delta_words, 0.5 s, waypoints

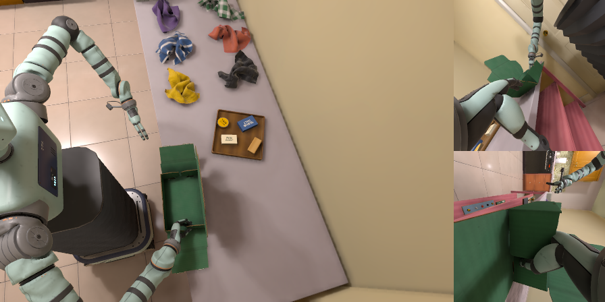R -34 1149 176, 68 68 27, -28 -11 95, 0, tips 14 35 104, 17 45 105, 3 44 105. L -276 1134 588, 24 90 -37, -50 44 75, 81, tips 13 31 89, 18 -110 90, 3 -111 91. Base. Camera 1180, 9 91 41, 99 -10 0

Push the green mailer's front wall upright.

R right 2 near 2 tipright 2t503517493i500489495m501489494 L right 0 tipaway 1t500500500i500501500m500500500 B500500500
